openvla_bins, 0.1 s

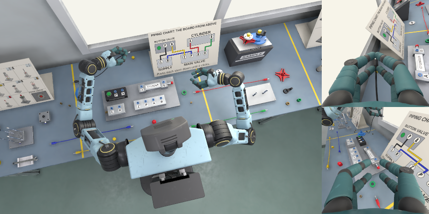R 181 -156 1182, -86 -9 50, 25 -93 27, 17, tips 19 -17 131, 19 17 131, -19 17 131, -19 -17 131. L -199 -285 1169, 66 -44 60, 46 88 14, 0, tips 19 5 131, 19 -6 131, -19 -7 132, -19 10 132. Base. Camera 1302, 0 -28 -96

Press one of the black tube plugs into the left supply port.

128 128 128 128 128 128 40 128 128 128 128 128 128 128 128 128 128 128 128 120 126 108 134 115 130 1 128 128 128 128 128 128 128 128 128 128 128 128 128 128 128
